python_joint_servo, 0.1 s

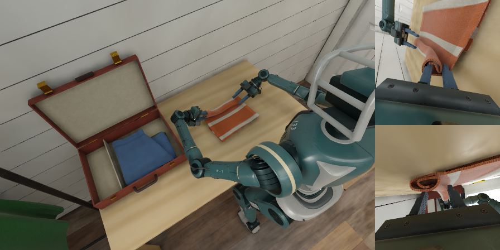R joints 42 23 -38 63 98 -73 101, 546 -72 39, 1 86 -51, -100 2 0, 50. L joints 40 29 -27 65 94 -86 -164, 537 166 57, -1 -83 -56, -13 55 -82, 24. Torso joints 389. Base. Camera -37 514 1006, 51 -20 -84, -49 -87 -9
right.servo_j([0.736, 0.402, -0.669, 1.101, 1.710, -1.269, 1.760])
right.gripper.move(0.050)
left.servo_j([0.692, 0.506, -0.463, 1.139, 1.636, -1.498, -2.855])
left.gripper.move(0.024)
torso.move(0.389)
base.move(0.000, 0.000, 0.000)

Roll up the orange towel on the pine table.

right.servo_j([0.731, 0.387, -0.668, 1.061, 1.711, -1.270, 1.712])
left.servo_j([0.692, 0.506, -0.463, 1.138, 1.637, -1.499, -2.856])
